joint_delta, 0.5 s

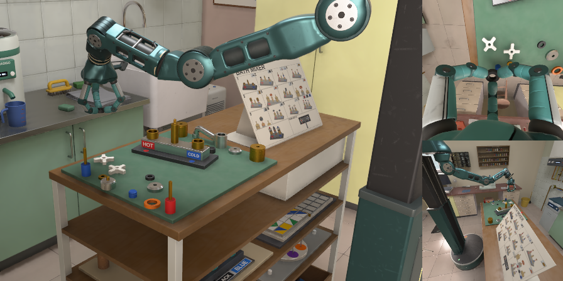R joints -25 59 51 -29 -80 -136, 667 218 171, 3 0 -100, -93 36 -3, 20, tips 0 -18 135, 16 9 136, -16 9 135. Torso joints 731. Base. Camera -417 900 568, 65 -68 -35, -71 -70 4

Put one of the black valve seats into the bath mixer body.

R615379678585499361485t500509494i486492490m513492490 B500500500
